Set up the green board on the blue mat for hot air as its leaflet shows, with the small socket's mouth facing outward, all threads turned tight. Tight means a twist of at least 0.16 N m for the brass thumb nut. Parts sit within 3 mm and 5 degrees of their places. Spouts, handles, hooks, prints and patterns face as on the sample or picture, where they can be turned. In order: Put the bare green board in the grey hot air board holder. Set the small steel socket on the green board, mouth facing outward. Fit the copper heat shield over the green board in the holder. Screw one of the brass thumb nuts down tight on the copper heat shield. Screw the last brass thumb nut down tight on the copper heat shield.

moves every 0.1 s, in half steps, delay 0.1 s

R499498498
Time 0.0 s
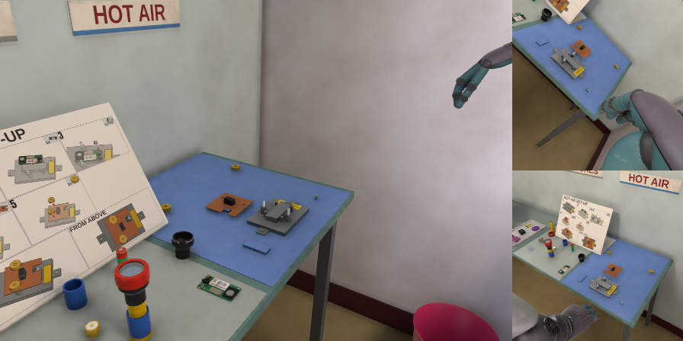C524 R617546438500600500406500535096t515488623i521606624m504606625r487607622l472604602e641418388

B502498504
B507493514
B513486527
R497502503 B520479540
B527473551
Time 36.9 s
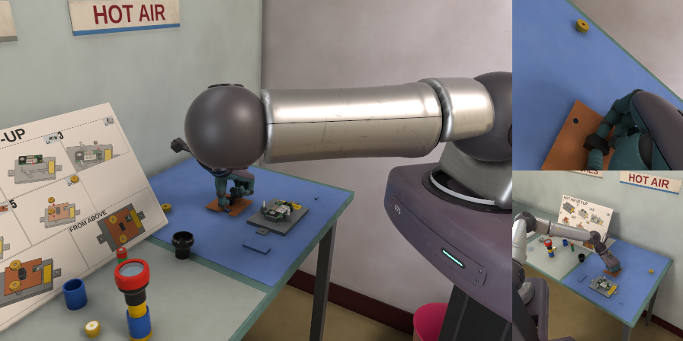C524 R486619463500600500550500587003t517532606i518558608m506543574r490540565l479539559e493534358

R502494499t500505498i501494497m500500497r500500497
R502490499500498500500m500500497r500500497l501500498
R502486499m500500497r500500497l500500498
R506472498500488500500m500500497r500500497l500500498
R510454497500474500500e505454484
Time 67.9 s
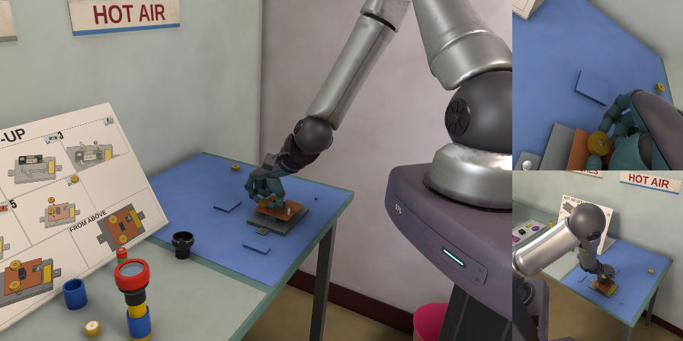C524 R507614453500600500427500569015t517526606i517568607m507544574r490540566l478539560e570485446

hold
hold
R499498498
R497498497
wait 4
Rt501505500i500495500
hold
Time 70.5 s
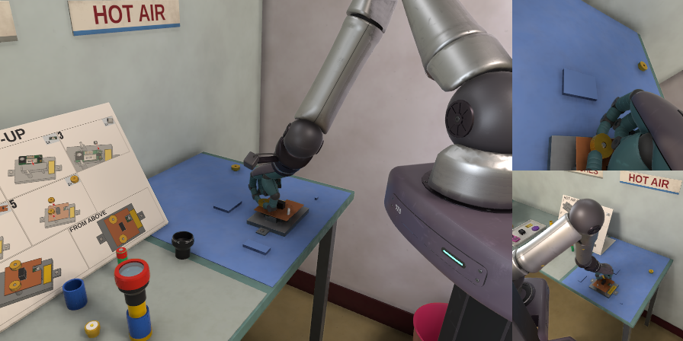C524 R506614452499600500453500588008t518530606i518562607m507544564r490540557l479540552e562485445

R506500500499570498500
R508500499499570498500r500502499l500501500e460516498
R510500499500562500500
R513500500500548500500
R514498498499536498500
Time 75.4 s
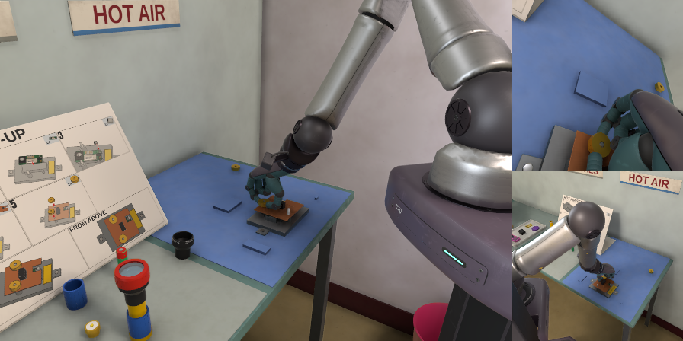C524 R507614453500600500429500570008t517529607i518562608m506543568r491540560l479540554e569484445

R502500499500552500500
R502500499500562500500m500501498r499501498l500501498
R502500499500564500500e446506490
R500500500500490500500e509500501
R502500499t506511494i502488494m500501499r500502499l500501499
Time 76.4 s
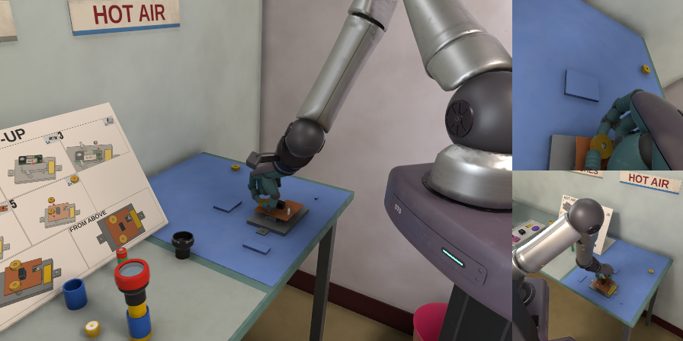C524 R506614452499600499446500584008t520530606i518562608m506545563r490543556l478542550e564485445

Rt500498500i500501500
R509498503t500496501i500502499
Rt499494501i499504500
Ri500503500
Rt499498499
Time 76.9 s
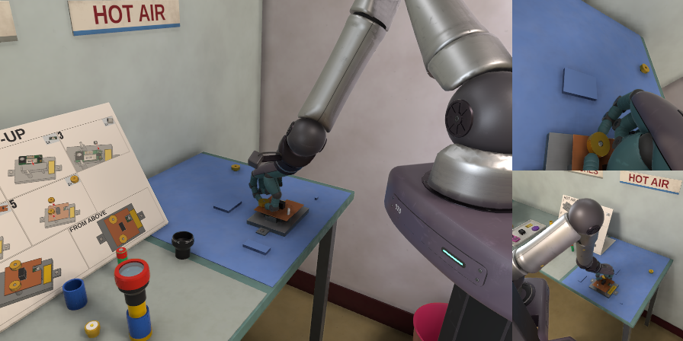C524 R507614453499600499446500584014t520526607i517566608m506545563r490543556l478542550e564484445

Rt500501499
Rt499502499i499501500m500499505r500498504l500498504
Rm500500506r500499504l500499503
Rt499500500i500501500m500500506r500498507l501498505
Rt499500500m500500505r500499505
R499500498m500499505r500500504l500500502
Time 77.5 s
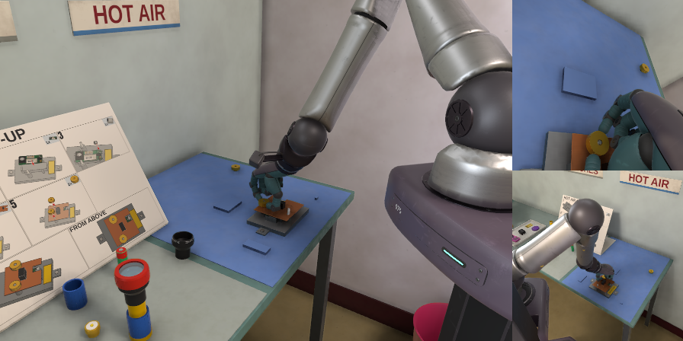C524 R508614453499600499445500584016t518526606i517568608m506545569r490541560l478540554e565484445

R497500497502500499500r500500502l500500502
Rr500500502
R497500497l500500502
Rr500500501l500500502
hold
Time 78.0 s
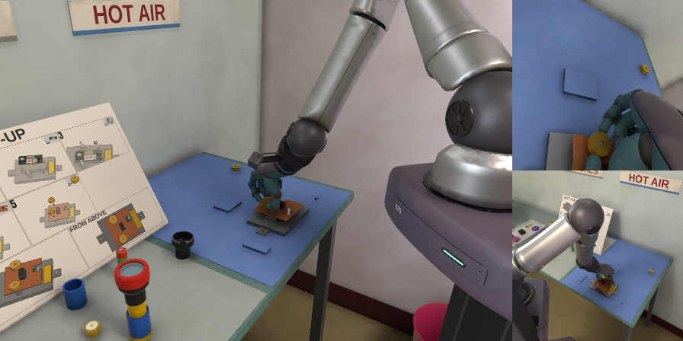C524 R507614453500600500445500584015t517526606i517568608m506544574r490540565l478539558e564485445

hold
Rt500505500i500495500
hold
Rt500503500i501495500
Rt500500499i501498499
Rt500505497i501494496m500500498r500500498l501500498
Rt501510496i502490495m500500497r500500497
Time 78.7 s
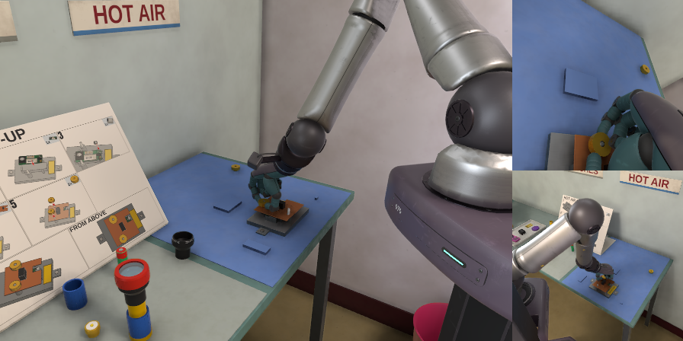C524 R507614452500600500445500584011t517528606i518564608m506544573r490540565l478539559e564485445

Rt501511496i502490495m500500497l501500497
Rt501512496i501489496m500500497r500500497
R502498499500508500500m500500497r500500497l501500498
R502498499500522500500i502489495m500500497r500500497l500500498
R502498499500536500500t501508497i502492497m500500497r500500497l500500498
R502498499500548500500t501504498i501495498m500500497l500500498e463506495
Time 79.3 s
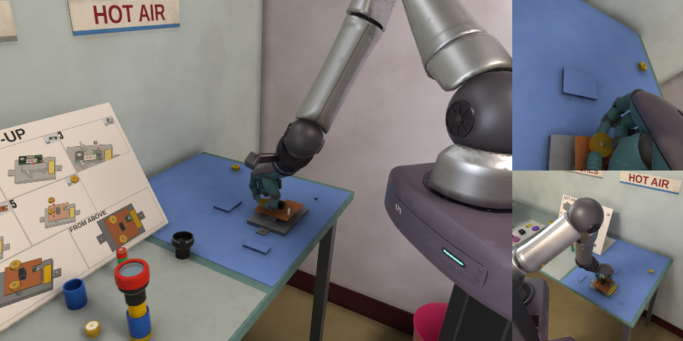C524 R507614452500600500451500587009t518529606i518563608m506544568r490540560l479540555e563485444

R502498499500558500500m500500497r500501497l500501498
R504500499500564500500t501505498m500500497l500501498
R506500498499568498500t501506497i501493497m500501498e458514495
R506500498499568498500t501508496i501492496r499501499l500501499
R503498497499560498500t502509496i501491496m500501499
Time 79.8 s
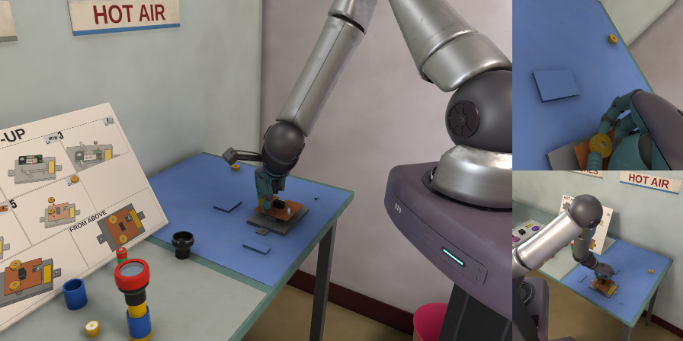C524 R507614452500600500490500600009t517530606i519563608m506544563r491541557l479541552e554486443

R501500497500546500500t502510495i501490495r499501499l500501499
R501498497500534500500t503511495i501489495r500502499
R502498499500528500500
R502498499500526500500
R502498499500524500500
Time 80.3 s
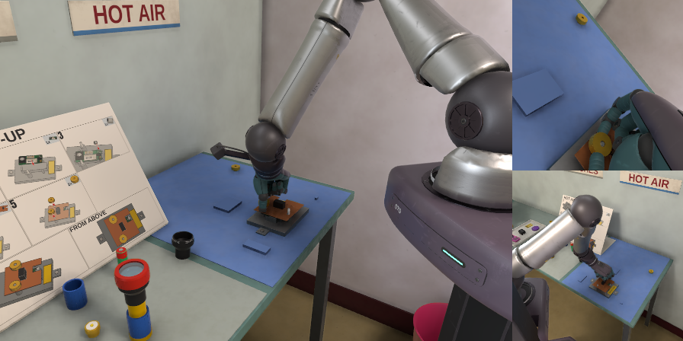C524 R507614452500600500519500598009t515530606i518563607m506545563r490543556l478542551e549488443

R502498499500498500500
hold
hold
hold
hold
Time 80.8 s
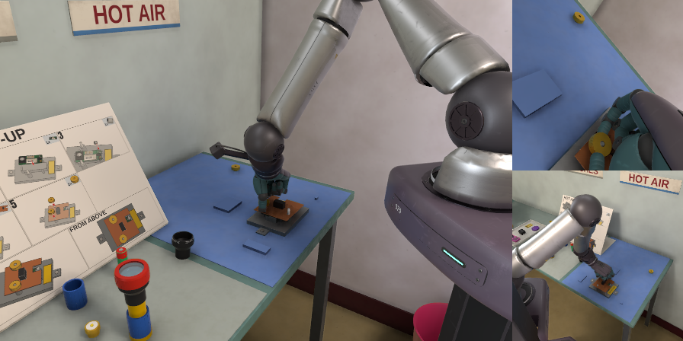C524 R507614452500600500520500598009t515530606i518563607m506545563r490543556l478542551e549488442

Rt505509496i502491496
Rt502503499i501496499
Rt500499500i500501500
Rt499497500i499503500
Rt500495501i499504500
Rt501491500i499509499m500499505r500499502l500499501
Rt502493499i499507499m500498507r500498506l501498505
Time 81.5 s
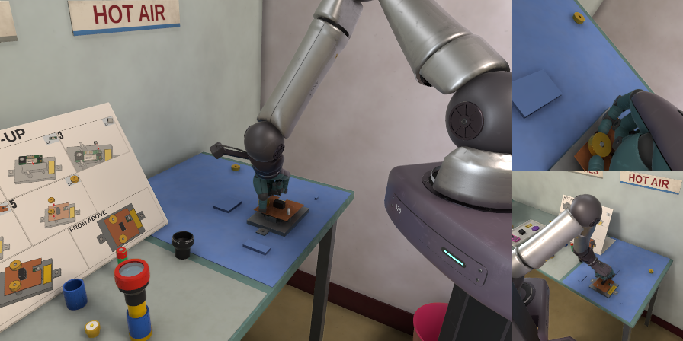C524 R507614452500600500520500598016t514525607i517567608m506545563r490543556l478542551e549488442

Rt502497499i499504500m500498508r500498504l500499504
Rm500500506r500497504l500499503
Rt501501500m500501504r500498504l501498503
hold
R501498497m500500501l501499502
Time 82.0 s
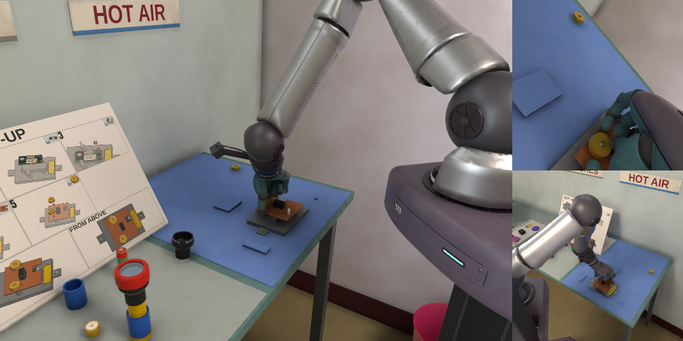C524 R507614452500600500520500598023t516521606i516573608m506544573r490539563l479539557e549488442

R501496497m500500501r500501502l500500501
R501490497
R500484500l500501501
R500470506500498500500
R495458518500494500500l500501501
R489452544500486500500e537466490
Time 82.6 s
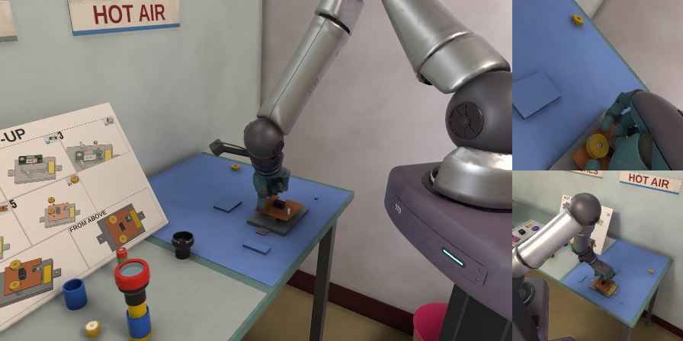C524 R507612452500600500520500598022t517521606i516573608m506544574r490540566l479539559e550487441

R481456571500478500500e544474499
R472470603500470500500e545490509
R465482627501462502500e542506518
R462492643501458502500e535520524
R460496650501454502500e531530530
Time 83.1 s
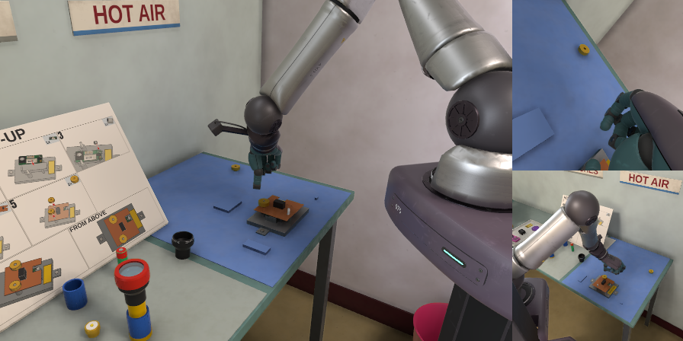C524 R502605467500600499504501600022t517521606i516573608m506544574r490540566l478539559e557483441

R459502654503454501500e524544536
R457508655503454501500e517558541
R459524652503454501500e511578547
R459540648503456501500e506598551
R466550629503462501500
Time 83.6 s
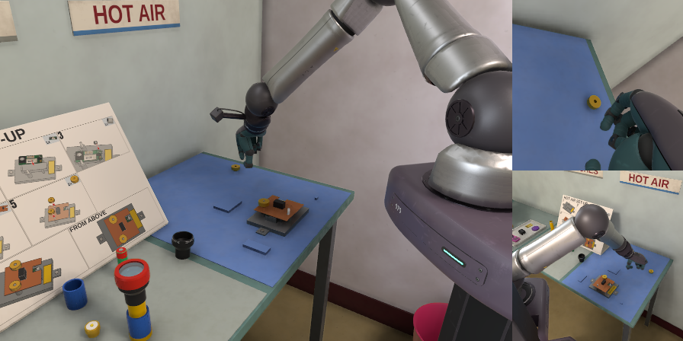C524 R494605495500600499476501597022t517521606i516573608m506544574r490540566l478539559e562492449

R473552605503468501500
R481542571501478502500
R489530544
R494516521501494502500
hold
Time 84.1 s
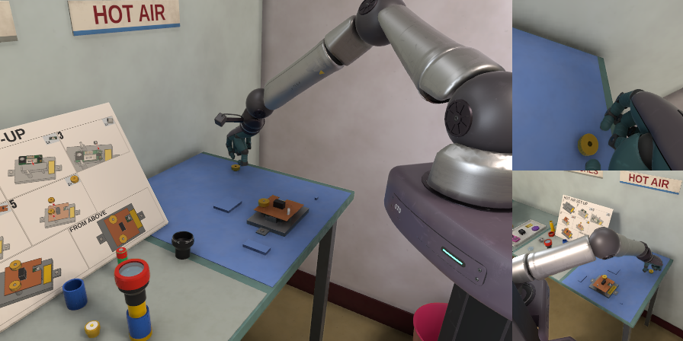C524 R488615518500600499453501588022t517521606i516573608m506544574r490540566l478539559e563510456

hold
hold
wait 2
R501502497
R501506496
R501510496
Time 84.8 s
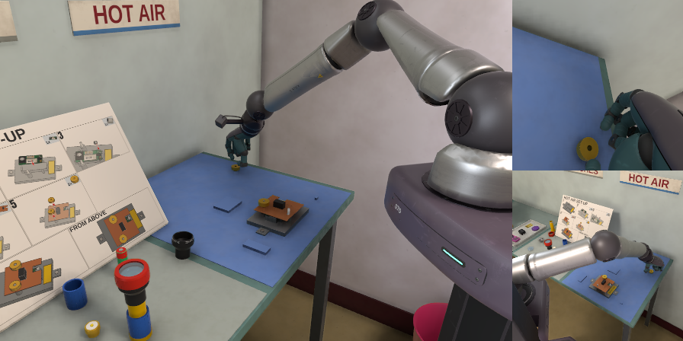C524 R487616520500600500452500588022t517521606i516573608m506544574r490540566l478539559e563512457

R501512496
R501512497502500499500
R501512497
R501512497
R499512498
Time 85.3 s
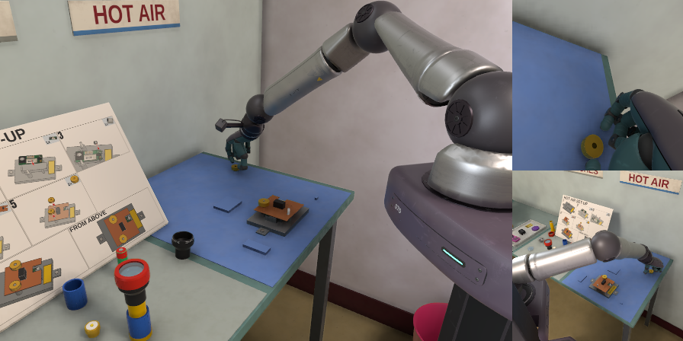C524 R487618519500600500452500588022t517521606i516573608m506544574r490540566l478539559e562513457

R499512498
R499512498
hold
hold
R502500499
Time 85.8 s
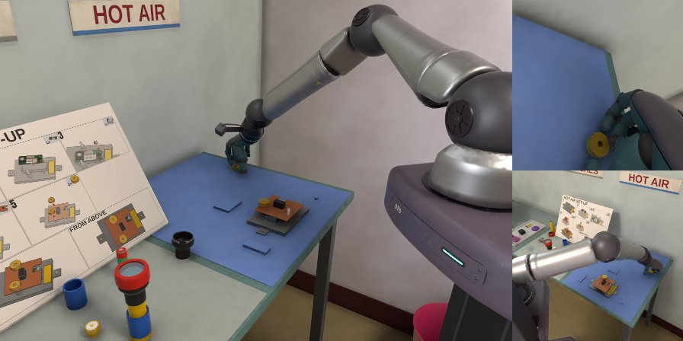C524 R487621519500600500452500588022t517521606i516573608m506544574r490540566l478539559e561514457

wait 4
R503498497
hold
hold
hold
Rt501505500i501495500
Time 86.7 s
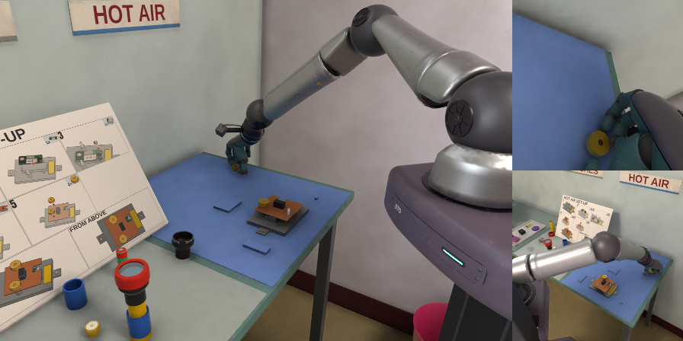C524 R488621519500600500452500588022t517521606i516573608m506544574r490540566l478539559e561514457

hold
Ri501495500
Ri500495500
Rt500501500i500495500
Rt500502500i501495500
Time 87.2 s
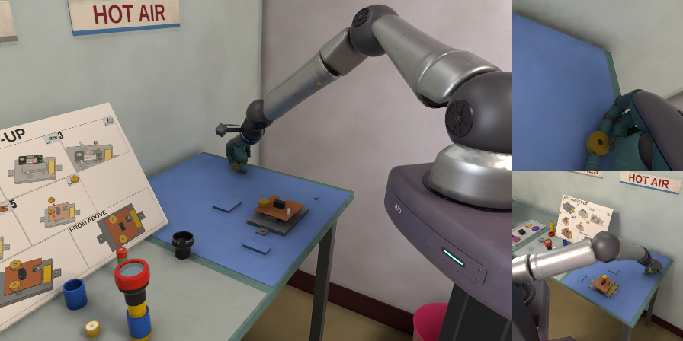C524 R488621519500600500452500588014t518526606i517567608m506544574r490540566l478539559e561514457

Rt500503500i501495500
Rt500500499i500499499
Rt500502499i500497498m500500498r500500498l501500498
Rm500500497r500500497
Rt500504499m500500497r500500497l501500497
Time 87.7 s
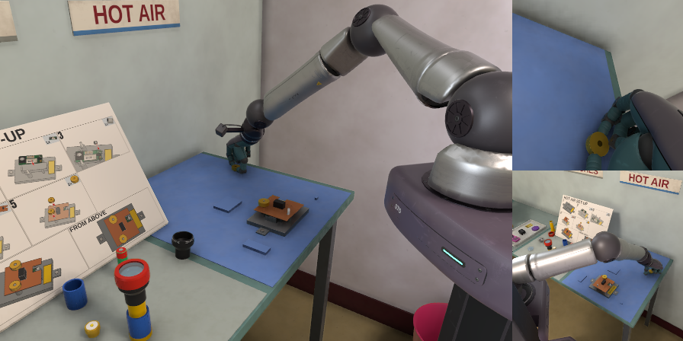C524 R488621519500600500452500588011t518527606i518563608m506544573r490540565l479539558e561514457

R500494500i501496499m500500497r500500497
R500492500m500500497r500500497l500500498
R502488499m500500497r500500497l500500498
R503484495m500500497r500501498l500501498
R508470485500504500500
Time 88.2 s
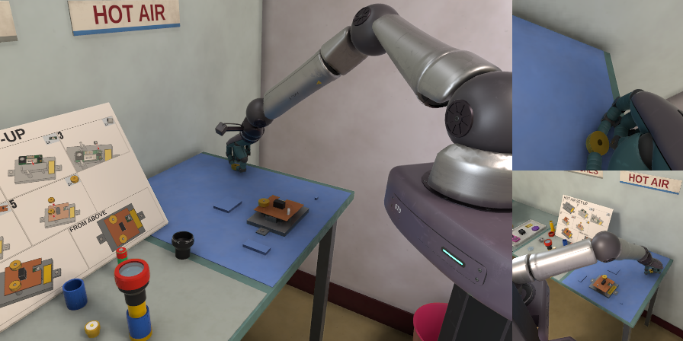C524 R488620519500600500452500588010t518529606i518564608m506544568r490540560l479540555e561514457

R514454470500510500500
R526436443500520500500m500501499r499501499l500501499
R538426416500528500500
R550432387500538500500e510388453
R559446370500544500500e509400451
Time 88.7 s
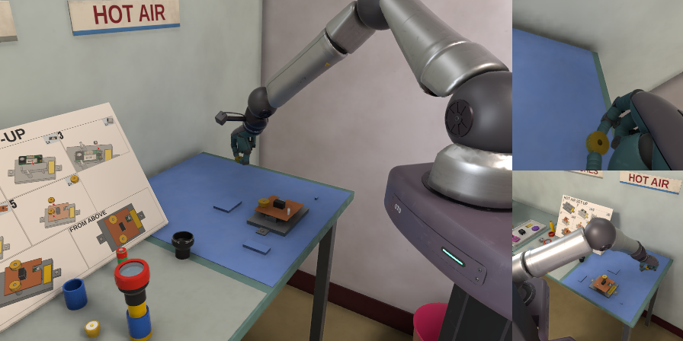C524 R491611512500600500460500592010t518529606i518564608m506545566r490541559l478541553e562501453

R564466360500550500500e506418454
R567482355500550500500e497434459
R568492352500552500500e490448463
R568498352497552499500e485458467
R568500352497552499500e480468471
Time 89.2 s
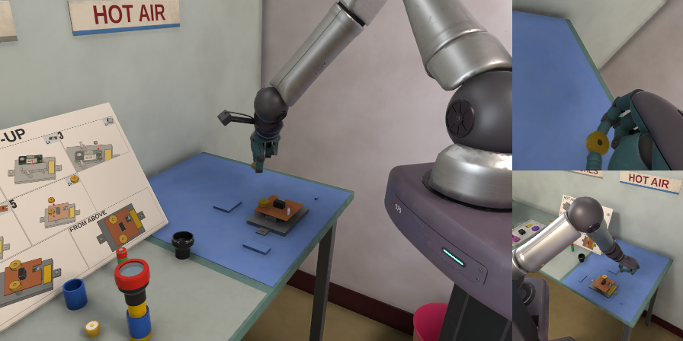C524 R504604482499600501496499600010t518529606i518564608m506545566r490541559l478541553e562484444

R568500352497552499500e477474474
R567500356499550498500e474482477
R563502364499546498500e471490482
R554510386499540498500e468504491
R541520411499530498500
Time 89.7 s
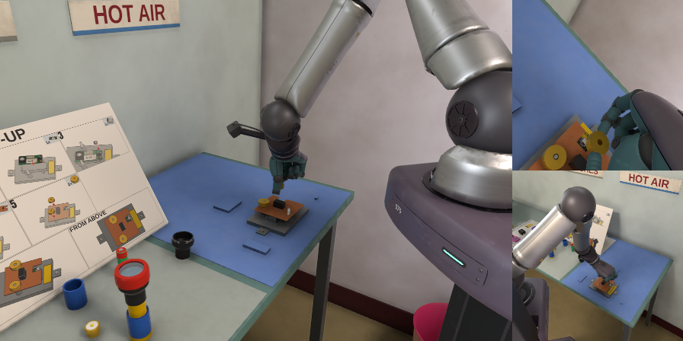C524 R517605453499600500530500595010t518529606i518564608m506545566r490541559l478541553e558479439

R527524441499520498500
R516522465499512498500
hold
R504506492
hold
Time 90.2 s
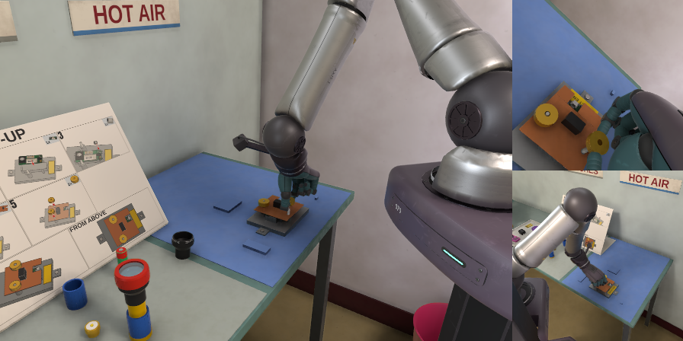C524 R522608444500600500541500591010t518529606i518564608m506545566r490541559l478541553e553482439

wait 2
R499504498
R499508498
R499510498
R501510497
R501512497
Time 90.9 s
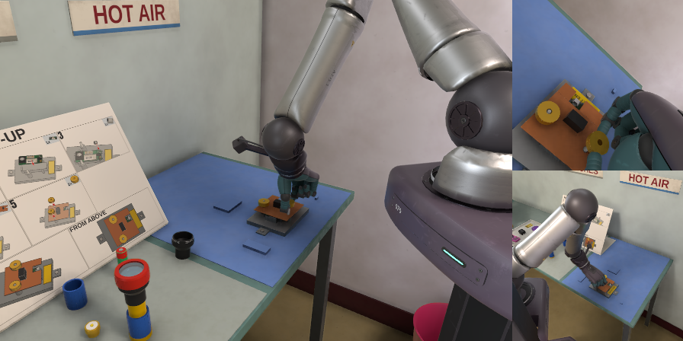C524 R522610444500600500541500591010t518529606i518564608m506545566r490541559l478541553e552483440

R501512497
R501512497498504501500
R502510499500508500500
R501508497500520500500
R499504498500534500500
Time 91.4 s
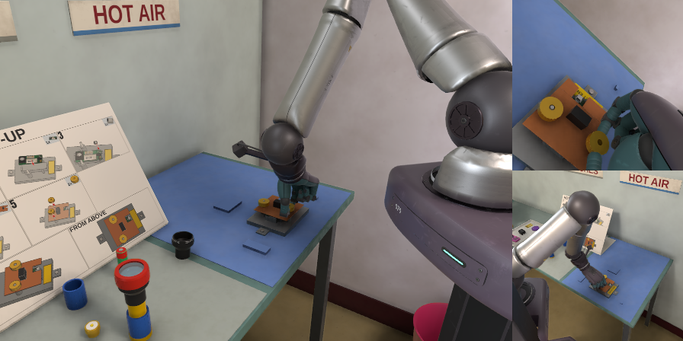C524 R522612443500600500543500590010t518529606i518564608m506545566r490541559l478541553e550485441

R499502498500544500500e495518510
R499500498500550500500
R499500498500552500500
R499500498500552500500
R499500498500552500500
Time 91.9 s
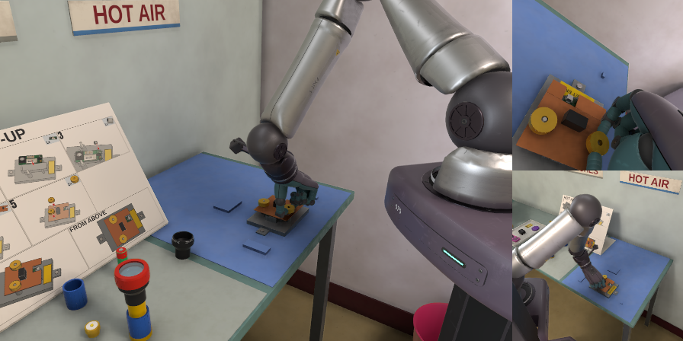C524 R522613443500600500567500574010t517529606i518564608m506545566r490541559l478541553e549488442

R499500498500550500500
R499500498500544500500
R499500498498538501500
R499500498498526501500t501501499i500495497r500501499
hold
